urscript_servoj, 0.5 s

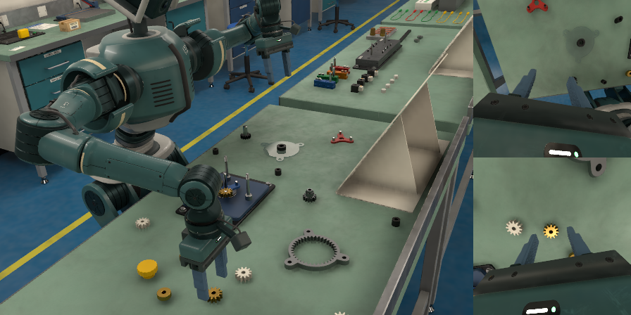R joints 108 60 -122 83 -79 75 16, 497 -413 43, 1 0 -100, 5 -100 0, 57. L joints 149 96 -115 141 -72 104 29, 271 324 190, 19 -7 -98, -35 -94 0, 61. Torso joints 355. Base. Camera 929 -966 669, -48 74 -46, 85 51 -6
servoj([1.8924, 1.0527, -2.1315, 1.4542, -1.3798, 1.3056, 0.2862]) # right
rq_move(122) # right
servoj([2.5987, 1.6757, -2.0154, 2.4621, -1.2634, 1.8204, 0.5038]) # left
rq_move(113) # left
set_torso([0.355])
set_base([0.000, 0.000, 0.0000])

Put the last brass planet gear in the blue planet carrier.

servoj([1.8419, 1.0509, -2.1377, 1.4648, -1.3986, 1.2503, 0.3013]) # right
rq_move(150) # right
set_base([0.000, 0.000, 0.0001])
